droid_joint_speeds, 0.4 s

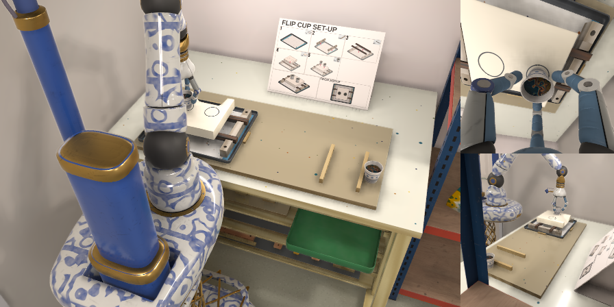R joints -18 27 6 107 -4 46 -49, 472 169 135, 0 0 -100, 27 96 0, 57, tips 0 -36 146, 31 18 146, -32 18 147. Torso joints 540. Base. Camera -614 -458 995, 68 29 -67, 36 -93 -4

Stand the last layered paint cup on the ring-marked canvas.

[0.03, -0.12, 0.01, -0.03, 0.02, 0.15, -0.04, 0.53, 0.000, -0.013, 0.000, 0.014, 0.009, 0.000, -0.009, 0.004, 0.000, 0.000, 0.000, 0.000, 0.000]
